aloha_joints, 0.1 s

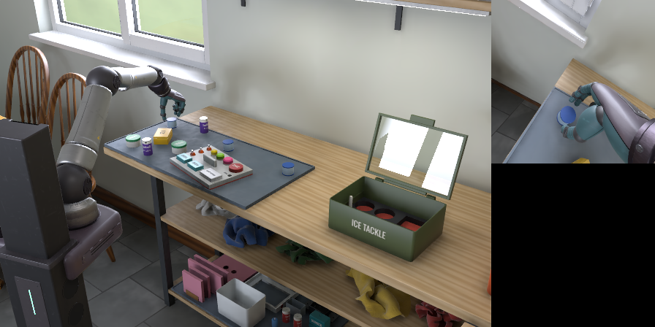R joints -10 55 -6 49 -8 40 36, 806 92 59, 6 16 -99, 94 -35 0, 51, tips 15 14 124, 24 80 125, 7 80 125, -10 41 66, -22 39 60. Torso joints 598. Base. Camera -1032 -972 879, 83 34 -44, 37 -93 -2
[-0.177, 0.957, -0.099, 0.855, -0.142, 0.694, 0.636, 0.53, 0.015, 0.014, 0.124, 0.024, 0.080, 0.125, 0.007, 0.080, 0.125, -0.010, 0.041, 0.066, -0.022, 0.039, 0.060, 0.598, 0.000, 0.000, 0.000]

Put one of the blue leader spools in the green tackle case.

[-0.174, 0.980, -0.101, 0.869, -0.142, 0.658, 0.639, 0.48, 0.015, 0.019, 0.124, 0.024, 0.077, 0.125, 0.007, 0.078, 0.125, -0.010, 0.041, 0.065, -0.021, 0.039, 0.059, 0.598, 0.000, 0.000, 0.000]
